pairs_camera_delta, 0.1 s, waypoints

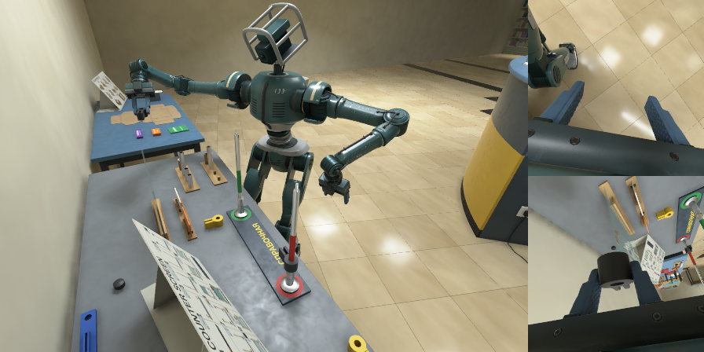R -515 -272 1120, 16 97 -20, 98 -12 16, 39. L 301 86 1108, 29 59 75, 76 34 -56, 82. Base. Camera 721, 0 -85 -52

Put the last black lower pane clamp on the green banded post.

R: position x=-1 y=+0 z=+0 rotation rx=-0.1 ry=-0.2 rz=-0.1 grip=-39 | L: position x=+0 y=+0 z=+0 rotation rx=+0.3 ry=-0.1 rz=+0.2 | base forward=+17 left=+2 turn_left=-8.7
